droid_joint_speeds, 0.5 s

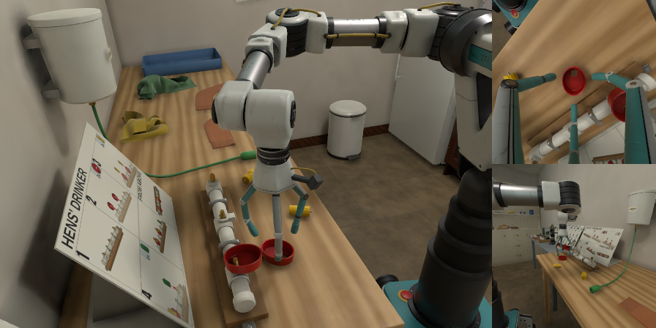R joints 100 11 -101 84 -85 81 -136, 513 96 51, 0 0 -100, 88 47 0, 83, tips 0 -48 199, 42 24 199, -41 24 199. Torso joints 271. Base. Camera 573 650 587, -1 -85 -53, -100 5 -6

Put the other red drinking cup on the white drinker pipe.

[-0.06, -0.01, -0.06, -0.02, -0.05, -0.08, 0.00, 0.52, 0.000, 0.000, 0.000, 0.000, 0.000, 0.000, 0.000, 0.000, 0.000, -0.001, 0.000, 0.000, 0.000]
